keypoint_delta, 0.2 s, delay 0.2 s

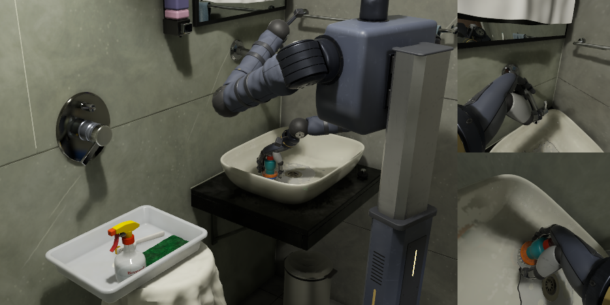R 155 847 1881, 0 100 1, -79 -1 62, 70, tips 15 5 125, 21 90 126, 4 89 126, -13 89 122, -28 90 109. L 184 414 1957, 40 74 54, 58 25 -78, 26, tips 15 -19 124, 15 -75 125, 7 -44 74, -10 -40 66, -21 -39 60. Base. Camera 1622, 0 38 93, 100 0 0

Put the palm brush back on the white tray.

R500500500510500492489500508t500492500i500506500m500507500r500508500l500508497 L500500500502501497497499504t500500500i500501500m500500500r500500500l500500500
